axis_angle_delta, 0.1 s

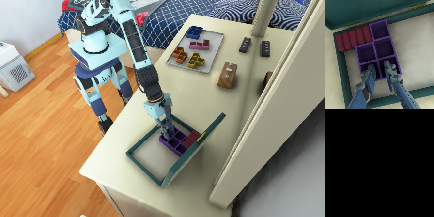R 721 -104 42, 37 2 -93, 4 -100 -1, 22. Base. Camera 1042 -460 765, -46 46 -76, 71 70 -1

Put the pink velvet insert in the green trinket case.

position: 0.0 0.0 0.4
